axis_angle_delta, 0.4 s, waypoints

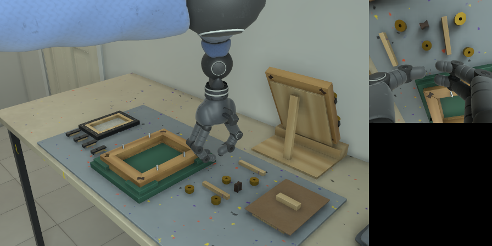R 812 -328 77, 1 0 -100, -96 28 -1, 16, tips 0 -20 159, 15 18 160, -15 18 160. Base. Camera 154 -921 614, 61 66 -44, 73 -68 -1

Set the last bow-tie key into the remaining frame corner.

position: -1.0 -8.4 -1.8; rotation: 0.01 0.01 -1.00 31.7; gripper: 1.6; thumb: 0.0 0.0 0.0; index: 0.0 0.0 0.0; middle: 0.0 0.0 0.0
base: 0.0 0.0 0.0
